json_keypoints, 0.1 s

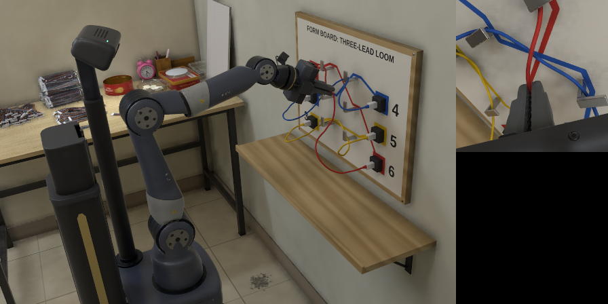R 571 -10 313, 90 -6 -43, 41 -22 88, 4. Base. Camera -173 -1193 844, 30 84 -45, 92 -38 -9
{"arm": {"points": [463.2, -2.0, 365.4, 566.2, -7.0, 302.9, 575.9, -12.2, 323.7]}, "base": [0.0, 0.0, 0.000]}

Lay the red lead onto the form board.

{"arm": {"points": [474.7, -27.7, 360.4, 578.9, -28.6, 300.1, 587.4, -31.3, 318.0]}, "base": [0.2, 0.0, 0.000]}
